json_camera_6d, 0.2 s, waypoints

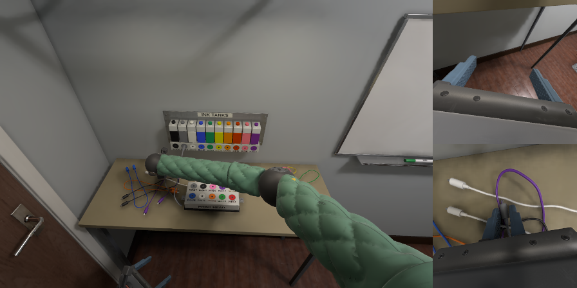R -259 152 1054, -4 34 94, 100 -6 6, 18. L -220 471 773, 52 -7 85, 80 39 -46, 100. Base. Camera 1673, 0 -76 -65
{"right": {"position": [-0.259, 0.152, 1.054], "rotation": [-0.073, -0.940, 0.334, 0.997, -0.057, 0.059], "gripper": 0.018}, "left": {"position": [-0.220, 0.471, 0.773], "rotation": [0.303, -0.916, -0.263, 0.797, 0.394, -0.458], "gripper": 0.100}, "base": [0.000, 0.000, 0.000]}

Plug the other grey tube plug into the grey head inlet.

{"right": {"position": [-0.259, 0.152, 1.054], "rotation": [-0.070, -0.940, 0.335, 0.997, -0.051, 0.064], "gripper": 0.000}, "left": {"position": [-0.220, 0.471, 0.773], "rotation": [0.303, -0.916, -0.262, 0.797, 0.394, -0.458], "gripper": 0.100}, "base": [0.000, 0.000, 0.000]}
